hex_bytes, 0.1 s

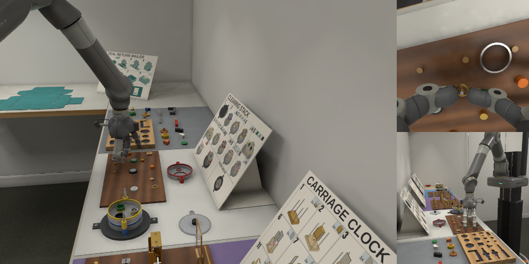R -275 574 1111, 0 100 0, 10 0 100, 10, tips 0 -18 158, 30 114 166, 0 15 159, -30 115 165. Base. Camera 613, 1 38 92, 100 -2 0

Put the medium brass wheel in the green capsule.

7B072874F7FC7FB88BFFF8008008008007E28108008008008007E680D800800800
